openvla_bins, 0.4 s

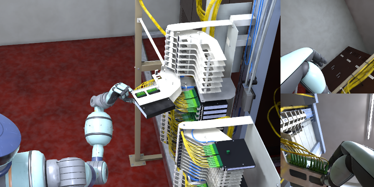R -25 15 1903, 79 33 -52, -7 -79 -61, 6, tips 15 32 124, 15 62 126, 6 44 73, -10 40 66. L -642 -69 1820, 93 -26 25, 36 75 -56, 96, tips 15 12 123, 21 -106 124, 4 -106 125, -13 -107 122. Camera 2306, 1 -76 -65

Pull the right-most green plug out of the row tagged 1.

129 128 128 128 128 128 7 128 131 128 129 125 128 128 128 128 128 128 128 128 128 128 128 128 128 255 128 128 128 128 128 128 128 128 128 128 128 128
